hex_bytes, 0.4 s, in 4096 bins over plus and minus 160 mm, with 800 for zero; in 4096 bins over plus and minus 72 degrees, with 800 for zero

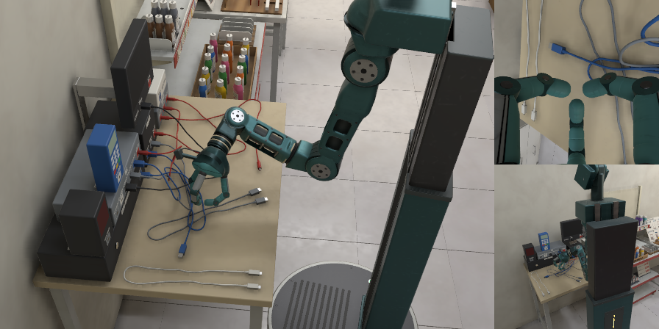R -112 1135 1035, -27 82 -50, 37 57 74, 17, tips 0 -17 136, 15 8 136, -14 8 136. Base. Camera 1220, 1 69 72, 100 -1 0

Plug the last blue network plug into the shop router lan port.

84F698AF07717246E2E2C800800800800800800800800800800800800
